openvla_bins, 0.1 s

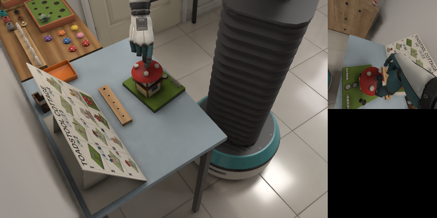R -51 -181 998, 3 59 81, 6 80 -59, 32, tips 16 14 108, 16 79 109, 7 43 74, -10 40 66, -22 39 59. Base. Camera 1684, -2 -60 -80

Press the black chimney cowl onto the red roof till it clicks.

141 132 127 128 128 128 85 128 128 128 128 128 128 128 128 128 128 128 128 128 128 128 128 128 128
